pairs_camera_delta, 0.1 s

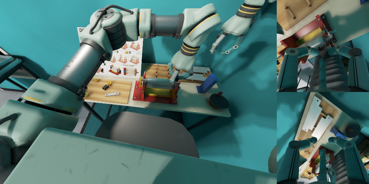R 419 -221 489, 0 56 83, -12 82 -56, 36, tips 0 -26 147, 22 13 146, -23 13 147. L 186 -69 474, -2 56 83, 99 10 -5, 26, tips 0 23 133, 17 -9 132, -18 -11 133. Base. Camera 511, 0 -56 -83

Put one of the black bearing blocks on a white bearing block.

R: position x=+0 y=+0 z=+0 rotation rx=+0.0 ry=+0.1 rz=+0.0 grip=+1 thumb thumb_x=+0 thumb_y=-1 thumb_z=+0 index index_x=+0 index_y=+0 index_z=+0 middle middle_x=+0 middle_y=+0 middle_z=+0 | L: position x=+26 y=-4 z=+14 rotation rx=+0.9 ry=-0.1 rz=-1.0 grip=-3 thumb thumb_x=+0 thumb_y=-2 thumb_z=-1 index index_x=+0 index_y=+1 index_z=+0 middle middle_x=+1 middle_y=+2 middle_z=-1 | base forward=+0 left=+0 turn_left=+0.0
